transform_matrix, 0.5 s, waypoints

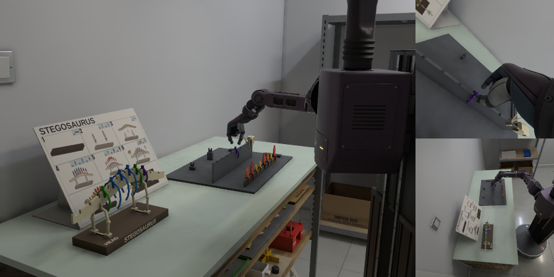R 299 -611 118, 0 0 -100, 91 -40 0, 8, tips 13 24 105, 13 54 105, 5 36 62, -8 34 55, -18 32 50. Base. Camera 342 908 474, 4 -97 -22, -100 -4 0
matrix: 0.405 0.914 0.000 0.299 0.914 -0.405 0.001 -0.611 0.001 0.000 -1.000 0.118; gripper: 0.008; thumb: 0.013 0.024 0.105; index: 0.013 0.054 0.105; middle: 0.005 0.036 0.062; ring: -0.008 0.034 0.055; little: -0.018 0.032 0.050
base: 0.000 0.000 0.000

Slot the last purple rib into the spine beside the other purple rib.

matrix: 0.397 0.918 0.001 0.300 0.918 -0.397 0.001 -0.611 0.002 0.001 -1.000 0.100; ring: -0.008 0.034 0.054; little: -0.017 0.032 0.050
